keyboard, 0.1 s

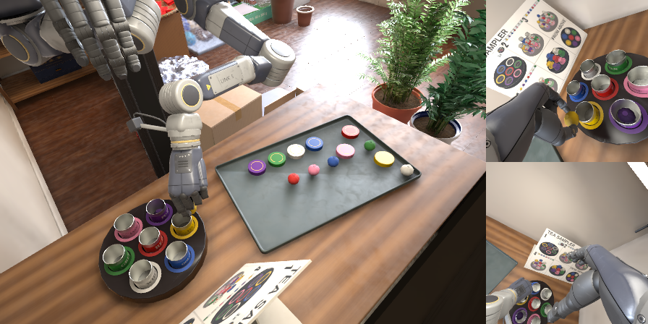R -174 155 363, 0 100 0, 49 0 -87, 96, tips 15 -12 123, 21 106 124, 4 106 125, -13 107 122, -28 104 102. L -161 526 372, 0 100 -2, -2 2 100, 13, tips 15 -26 124, 15 -65 125, 6 -44 63, -10 -41 57, -22 -41 51. Base. Camera 624, -5 73 69, 100 8 0

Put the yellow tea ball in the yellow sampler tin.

L> a8 f3 s5 e1 x13
